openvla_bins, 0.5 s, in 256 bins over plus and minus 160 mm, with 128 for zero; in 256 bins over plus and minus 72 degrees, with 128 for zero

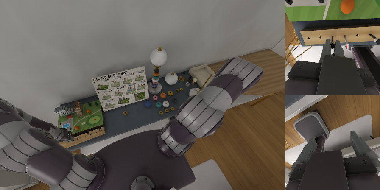R 299 200 743, 0 55 84, 100 -7 4, 94. L -499 306 750, -1 55 83, 99 -9 7, 13. Base. Camera 868, 0 -56 -83

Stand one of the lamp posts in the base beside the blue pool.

128 128 128 128 128 128 255 93 87 122 128 124 122 1 128 128 128
